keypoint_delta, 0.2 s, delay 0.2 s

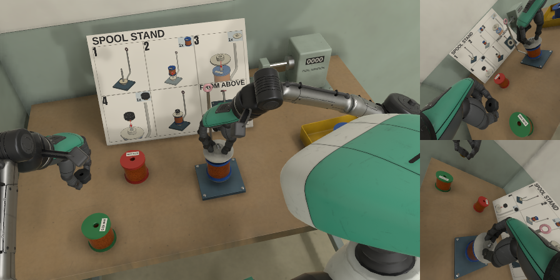R -12 669 622, 0 100 0, -90 0 44, 18, tips 15 32 124, 23 63 125, 6 66 125, -10 43 56, -22 42 50. L -289 608 500, 1 100 1, -19 1 -98, 14, tips 16 -26 124, 15 -67 125, 6 -45 62, -10 -43 56, -22 -42 51. Base. Camera 795, -3 72 69, 100 5 0

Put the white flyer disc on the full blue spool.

R499506500486501506514501492t501511497i499493498m500495498r500500500l501499500 L500500500503499514498499486t501487497i501512497m500500500r500501500l501500500 B500500500
